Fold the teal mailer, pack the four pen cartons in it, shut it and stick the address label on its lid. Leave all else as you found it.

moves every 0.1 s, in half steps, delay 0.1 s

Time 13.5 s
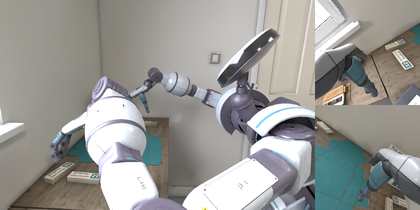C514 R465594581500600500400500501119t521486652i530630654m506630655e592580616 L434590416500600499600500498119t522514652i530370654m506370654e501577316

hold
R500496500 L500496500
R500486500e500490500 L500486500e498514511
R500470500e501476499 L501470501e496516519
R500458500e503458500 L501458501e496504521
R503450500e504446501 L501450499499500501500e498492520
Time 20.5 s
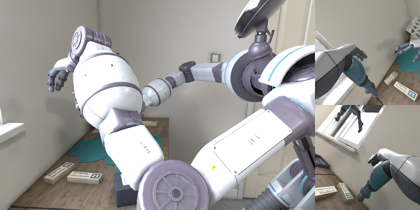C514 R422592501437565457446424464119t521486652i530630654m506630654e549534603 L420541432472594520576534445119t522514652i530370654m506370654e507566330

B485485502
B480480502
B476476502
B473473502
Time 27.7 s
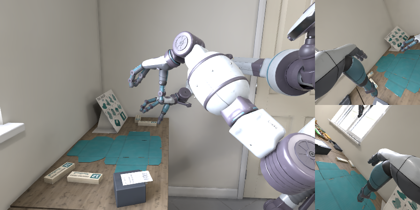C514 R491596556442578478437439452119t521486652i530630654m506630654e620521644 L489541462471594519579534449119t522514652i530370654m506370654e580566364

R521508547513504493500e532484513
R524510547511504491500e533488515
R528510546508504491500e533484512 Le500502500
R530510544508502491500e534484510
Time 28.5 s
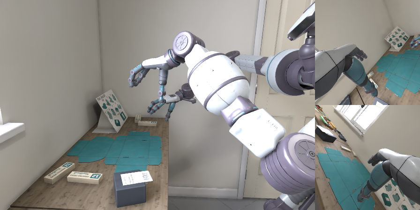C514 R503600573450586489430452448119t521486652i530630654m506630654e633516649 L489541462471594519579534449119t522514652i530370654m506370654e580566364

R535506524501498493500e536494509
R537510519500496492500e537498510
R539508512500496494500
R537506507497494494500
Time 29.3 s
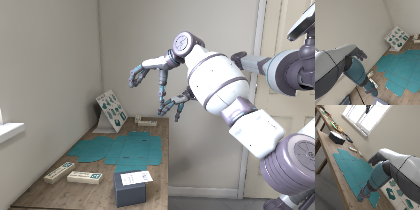C514 R519603576457588481432454443119t521486652i530630654m506630654e649519653 L489541462471594519579534449119t522514652i530370654m506370654e580566364

R526492478486486506500e516506501
R521486478486488509500e508492500
R514480480486490512500e506490500
R507476484486494515500e501490499
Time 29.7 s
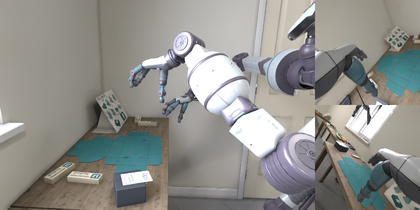C514 R523600571454584470439446442119t521486652i530630654m506630654e651519653 L489541462471594519579534449119t522514652i530370654m506370654e580566364

R503474491486498517500e506494500
R497470500486500520500e506498500
R493472507486504520500e507500501
R488474513489510520500e503498500
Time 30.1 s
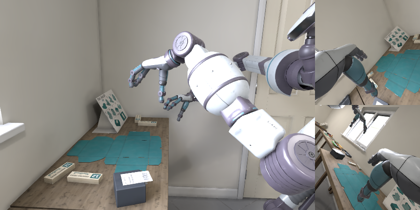C514 R523594570445574462447434447119t521486652i530630654m506630654e652518653 L489541462471594519579534449119t522514652i530370654m506370654e580566364

R484472520492514520500e507496501
R482476527495516520500e507500501
R483478533495518520500e507502501
R483482539498520517500e506504500
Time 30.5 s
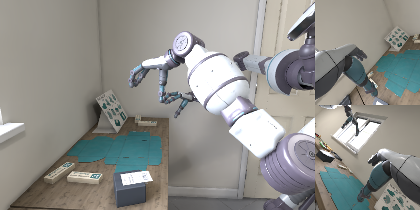C514 R519588574432564464452424456119t521486652i530630654m506630654e653517653 L489541462471594519579534449119t522514652i530370654m506370654e580566364

R481484543499522516500e506506500
R482488546500524514500e507504501
R484492546500526511500
R486494547502526510500
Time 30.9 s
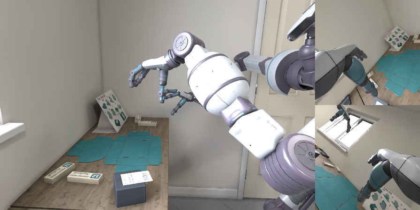C514 R515585585420555477454418465119t521486652i530630654m506630654e654518654 L489541462471594519579534449119t522514652i530370654m506370654e580566364

R489498547503524508500
R492500547504522507500
R493502545506522505500e503502500
R494504541506522503500e507506501
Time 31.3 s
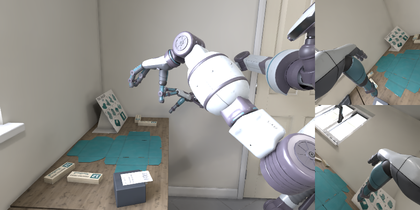C514 R513585594415552490453417470119t521486652i530630654m506630654e655517654 L489541462471594519579534449119t522514652i530370654m506370654e580566364

R497504538504520501500e507504501
R498504534504516501500
R499504530504514501500
R499506524504512501500
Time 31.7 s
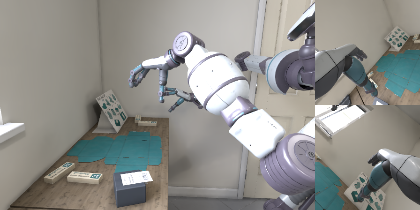C514 R512586603414551503451417473119t521486652i530630654m506630654e656518654 L489541462471594519579534449119t522514652i530370654m506370654e580566364

R501504520503510500500
R500504514503508500500
R500502508
hold
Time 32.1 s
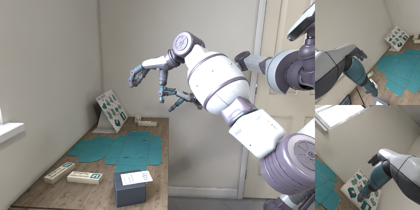C514 R512586606414550509449418474119t521486652i530630654m506630654e656517654 L489541462471594519579534449119t522514652i530370654m506370654e580566364

R500500503
hold
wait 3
R499500499
R497500497499498499500
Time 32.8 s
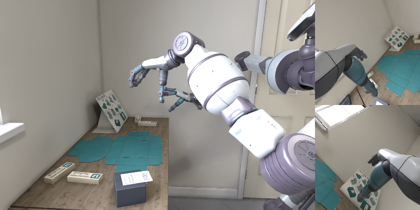C514 R512586607414550509449418474119t521486652i530630654m506630654e656518654 L489541462471594519579534449119t522514652i530370654m506370654e580566364

R493500496497496500500e509520503
R489498495496494502500e510526504
R486500492494494500500e509536503
R484500491494492500500e506536500
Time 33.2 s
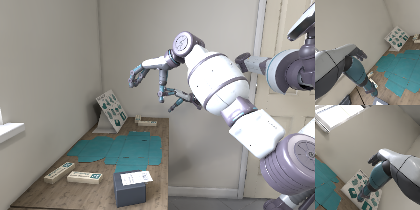C514 R511586606414550506450417475119t521486652i530630654m506630654e657521654 L489541462471594519579534449119t522514652i530370654m506370654e580566364

R481504488493490499500e506548503
R477504487493488499500
R471504484491486497500
R470510483491486497500
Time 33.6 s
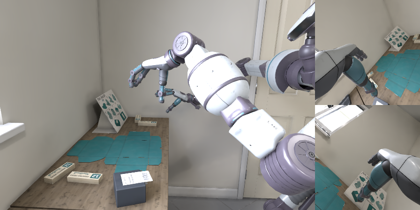C514 R507587603414551498451416475119t521486652i530630654m506630654e658530654 L489541462471594519579534449119t522514652i530370654m506370654e580566364

R465512481493486496500e491576492
R461514477493486493500e490574490
R457516476491486492500e480574486
R454522473493488490500
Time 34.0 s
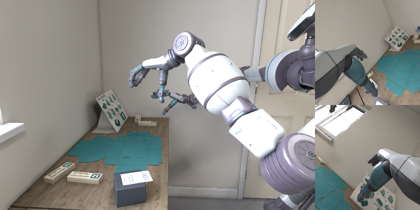C514 R499589598417554486450417475119t521486652i530630654m506630654e656548652 L489541462471594519579534449119t522514652i530370654m506370654e580566364

R448524470494490489500
R442524468494492486500e458584472
R438524466495494485500e451584465
R432524467495496482500e444580461
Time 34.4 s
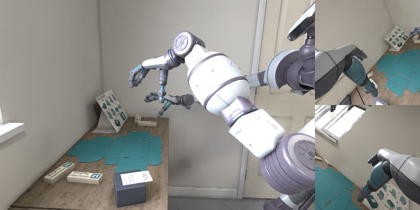C514 R488595591423560477445420475119t521486652i530630654m506630654e647565647 L489541462471594519579534449119t522514652i530370654m506370654e580566364

R428522465495498482500e435574455
R427522464497502480500e431570451
R424516461497504480500
R421512461497506480500e422560440
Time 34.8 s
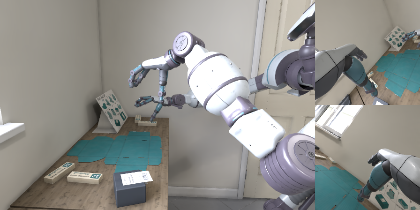C514 R476599584431568474437427476119t521486652i530630654m506630654e637575640 L489541462471594519579534449119t522514652i530370654m506370654e580566364

R422508457497508480500e417550436
R424502456498510479500e416540435
R427496456498512482500e416534435
R429492455498514482500e417526433
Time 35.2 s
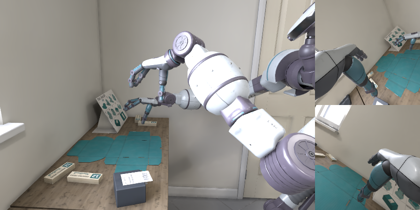C514 R461601576441577476425436481119t521486652i530630654m506630654e620585628 L489541462471594519579534449119t522514652i530370654m506370654e580566364

R432488455499516483500e422518434
R436478457498516484500e423508436
R445478459500516486500e430504440
R451474462500516489500e436498443
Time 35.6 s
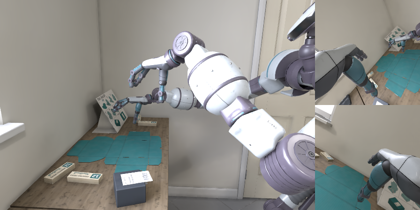C514 R447599567449583480416446490119t521486652i530630654m506630654e604588615 L489541462471594519579534449119t522514652i530370654m506370654e580566364

R456474465500514489500
R462474467500514492500
R469476471498512493500
R474480475500510494500
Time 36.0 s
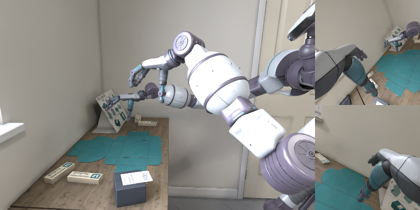C514 R437594559454588484411454500119t521486652i530630654m506630654e590587602 L489541462471594519579534449119t522514652i530370654m506370654e580566364

R478480482501508496500
R485486486500508497500
R493490490
R497496494
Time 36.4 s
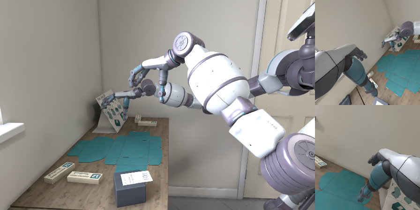C514 R434591556456589486410456504119t521486652i530630654m506630654e586585598 L489541462471594519579534449119t522514652i530370654m506370654e580566364

hold
hold
R500500500
R500500500501500499500
hold
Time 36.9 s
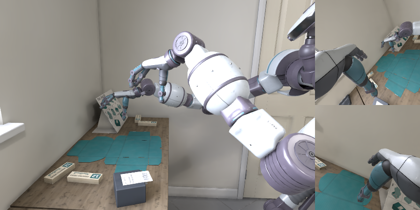C514 R433590555456589487410456505119t521486652i530630654m506630654e585585597 L489541462471594519579534449119t522514652i530370654m506370654e580566364

Re499516483
R500500500e499538463
Re498548446
Re497546442
